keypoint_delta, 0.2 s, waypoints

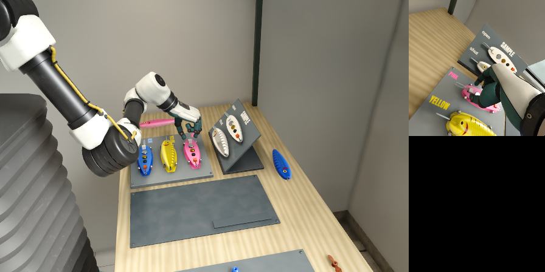R -72 594 953, 0 100 0, 98 0 19, 13, tips 15 27 124, 16 66 125, 6 44 74, -10 40 66, -21 39 59. Base. Camera 646, -2 53 85, 100 4 0

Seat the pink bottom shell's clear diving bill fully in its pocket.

R499513502500501500500501500t500501500i500500500m500500501r500499500l500500501 B500500500
